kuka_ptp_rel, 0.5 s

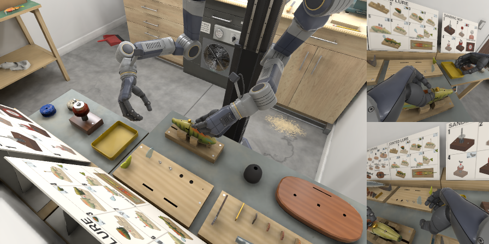R joints 48 9 -26 91 57 -75 -7, 482 -181 986, 0 75 -67, 100 0 0, 38, tips 15 20 124, 21 73 125, 4 73 125, -13 74 121, -28 76 110. L joints 57 -20 -52 106 34 -61 -3, 415 3 979, 0 -74 -67, -100 1 0, 4, tips 16 -33 125, 16 -60 126, 7 -44 66, -10 -42 59, -22 -41 53. Torso joints 725. Base. Camera 878 237 1569, -56 -35 -75, -55 84 2

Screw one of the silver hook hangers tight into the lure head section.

R: GRIP(38.4)
L: PTP_REL {A1 -0.42, A2 22.57, A3 -20.02, A4 0.10, A5 -10.89, A6 0.80, A7 29.66}
L: GRIP(16.9)
L: SET_thumb({thumb_x -0.1, thumb_y 6.7, thumb_z 0.0})
L: SET_index({index_x -0.9, index_y -8.4, index_z -1.2})
L: SET_middle({middle_x 0.1, middle_y 1.6, middle_z 4.2})
L: SET_ring({ring_x 0.2, ring_y 1.0, ring_z 5.0})
L: SET_little({little_x -0.6, little_y -0.1, little_z 3.2})
